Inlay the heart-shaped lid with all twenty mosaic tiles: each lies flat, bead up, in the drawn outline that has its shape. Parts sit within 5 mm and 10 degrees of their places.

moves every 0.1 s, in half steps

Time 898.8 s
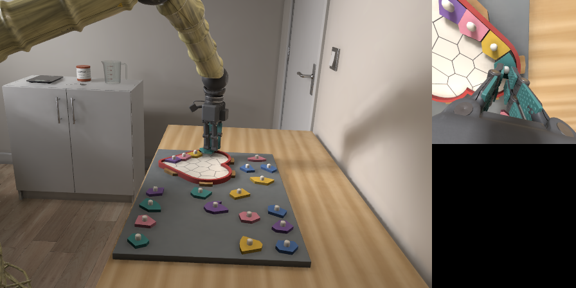C520 R501613564500600500541500591012e462487473

hold
R498500499
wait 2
R498498499500506500500
R498498496500512500500
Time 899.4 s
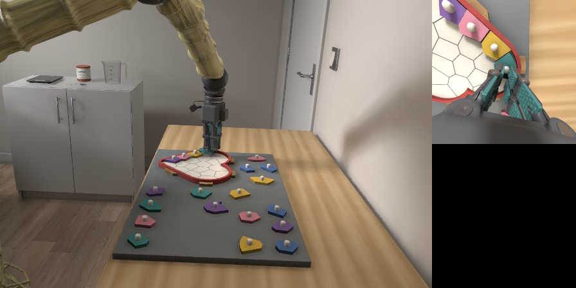C520 R501613563500600500543500590012e462487472

R499500497
R500504500
R499508502
R498510503
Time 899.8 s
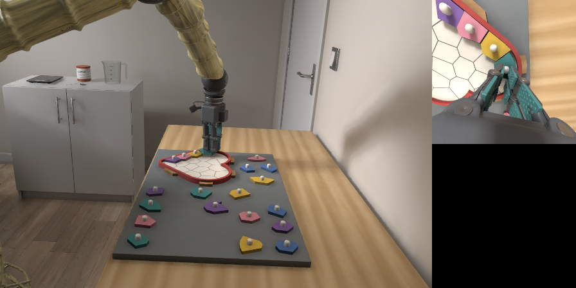C520 R501614563500600500546500589012e462487473

R495508504
R492506505
R494504506
R496504502500502500510
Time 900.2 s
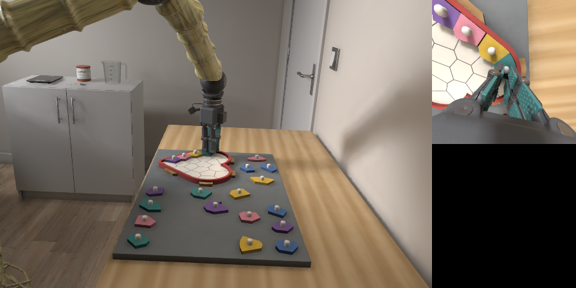C520 R500616564500600500546500589012e462487474

R499502502500502500506
R500500500
hold
R498496499
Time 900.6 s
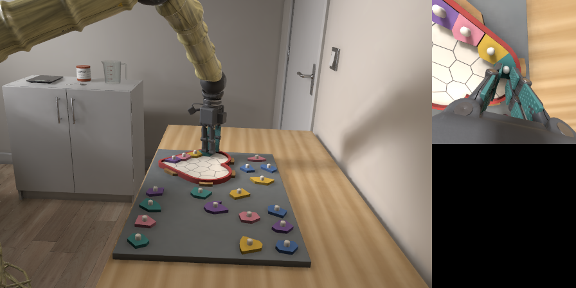C520 R500616564500600500547500588018e462487475

R498484499e501498491
R500472500500500500512
R510472495
R523476491
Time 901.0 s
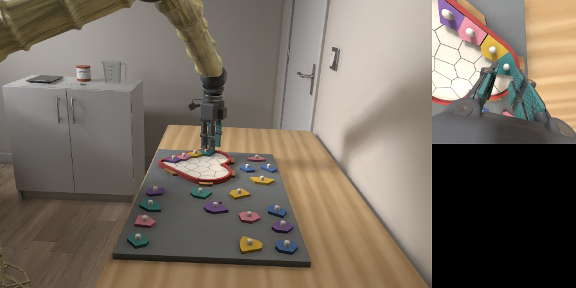C520 R501611564500600500547500588030e461485472

R543482480
R563484469
R584490458e520526465
R597494453e523536465
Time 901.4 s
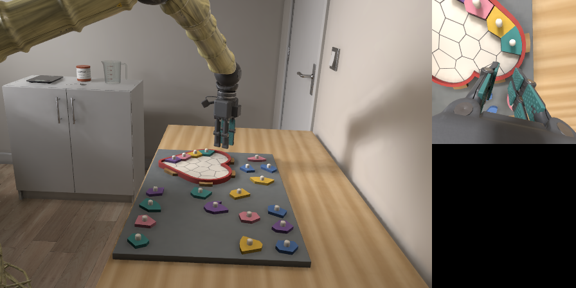C520 R514608557500600500547500588030e464488467

R603500450e521538471
R601502450e518540479
R591500454e517538485
R581504459e514538490
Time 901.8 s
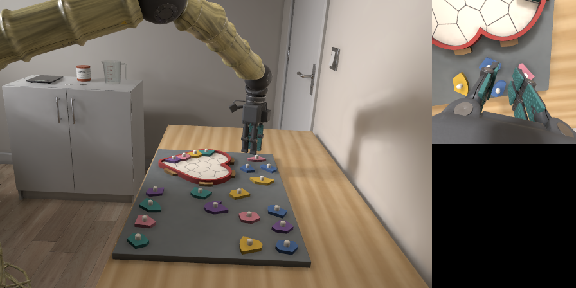C520 R536608546499600500547500588030e468497462

R569514466501502498500
R555524473
R538524482
R526520488
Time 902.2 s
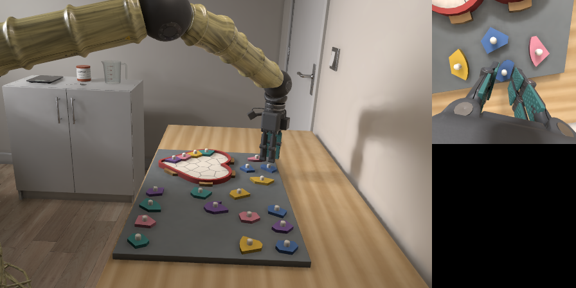C520 R549612539499600500547500588030e471505462

R516514494
R509506496
R501502498
R499500502
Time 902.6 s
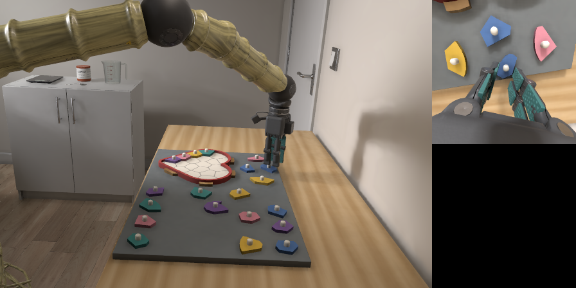C520 R551615538500600500547500588030e471508462

hold
hold
R499510502
R499518502
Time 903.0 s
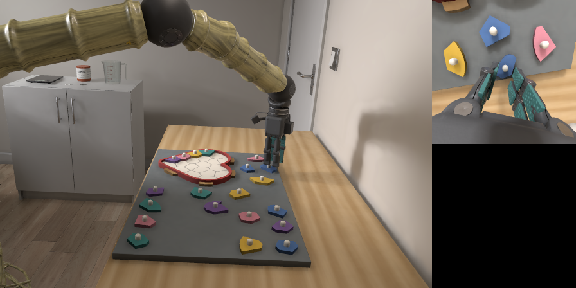C520 R551615538500600500547500588030e471508463

R499518502
R500512500500500500492
R498504499
hold
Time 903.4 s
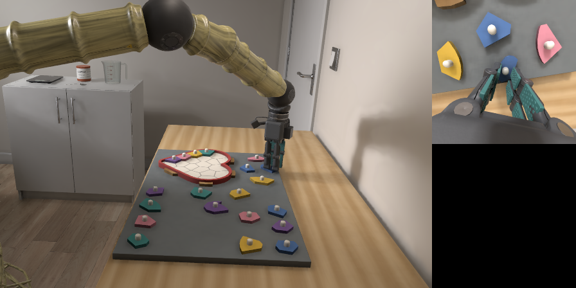C520 R551619538500600500547500588022e471510463

hold
R499500502500500500478
hold
hold
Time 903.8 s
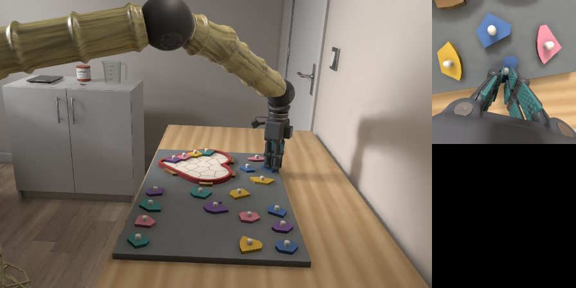C520 R551618538500600500547500588012e471510463

hold
R500498500
R500486500
R497472501e499488490
R488466500
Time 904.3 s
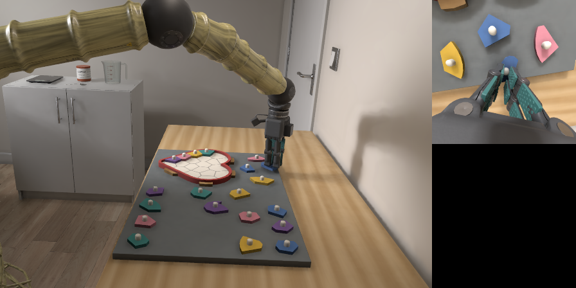C520 R551616539500600500547500588012e471509462

R475470498
R453476499
R431480496499498502500
R412482496e485442464
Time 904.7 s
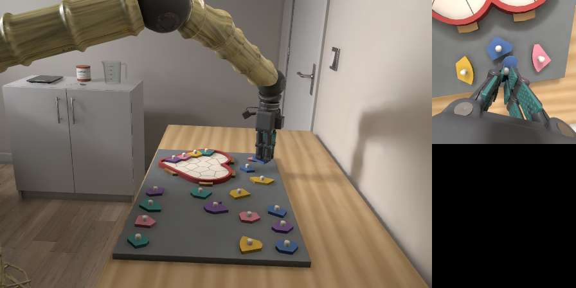C520 R541610538500600500547500588012e469499457

R397484494499498502500e483440460
R388488493e479440465
R386494496499498502500e478444474
R383498497499496502500e479448482
